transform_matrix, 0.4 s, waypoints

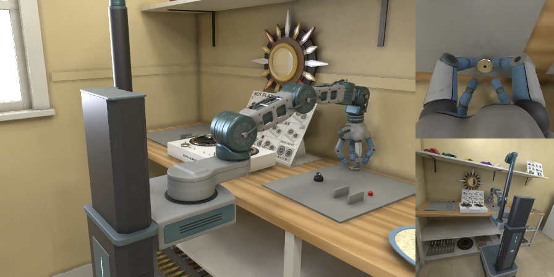R 788 -57 47, 10 -1 -100, 69 72 6, 52, tips 0 -36 158, 35 0 157, 0 36 157, -36 0 157. Base. Camera -485 -868 505, 56 79 -25, 82 -58 -2
matrix: -0.717 0.691 0.097 0.788 0.693 0.721 -0.006 -0.057 -0.074 0.063 -0.995 0.047; gripper: 0.052; thumb: 0.000 -0.036 0.158; index: 0.035 0.000 0.157; middle: 0.000 0.036 0.157; ring: -0.036 0.000 0.157
base: 0.000 0.000 0.000

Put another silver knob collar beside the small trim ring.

matrix: -0.717 0.690 0.096 0.788 0.693 0.721 -0.006 -0.057 -0.073 0.062 -0.995 0.028; gripper: 0.050; thumb: 0.000 -0.033 0.158; index: 0.032 0.000 0.157; middle: 0.000 0.033 0.157; ring: -0.033 0.000 0.157
